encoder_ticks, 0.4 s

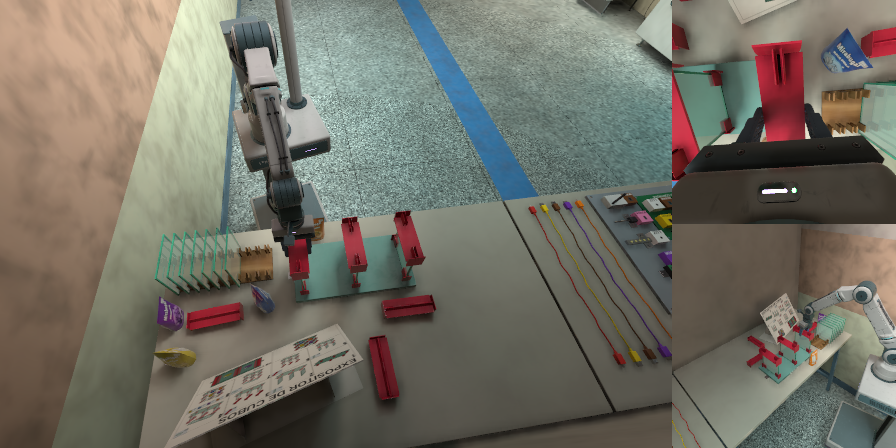R joints 1 34 -4 96 1 38 7, 641 -51 1028, 21 -5 -98, -21 -98 0, 55. Torso joints 593. Base. Camera 1059 -78 1825, -50 17 -85, 35 94 -1
2062,2431,2000,3139,2056,2484,2129,55,593,0,0,2048

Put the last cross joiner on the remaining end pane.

2062,2437,2000,3142,2057,2475,2129,45,594,0,0,2048
